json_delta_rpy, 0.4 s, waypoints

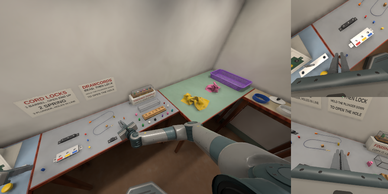R 606 91 55, 82 41 -40, 48 -88 7, 4. L 402 597 74, 44 -9 -89, -19 -98 1, 9. Base. Camera 135 -14 731, 72 -15 -67, -21 -98 0

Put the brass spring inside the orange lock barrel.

{"right": {"position": {"x": 1.8, "y": 0.6, "z": 0.9}, "rotation": {"roll": 8.4, "pitch": -7.1, "yaw": -6.4}, "grip": 0.04}, "left": {"position": {"x": 0.1, "y": -0.1, "z": -0.1}, "rotation": {"roll": 0.1, "pitch": -0.1, "yaw": 0.0}}, "base": {"forward": 0.0, "left": -0.1, "turn_left": 0.0}}
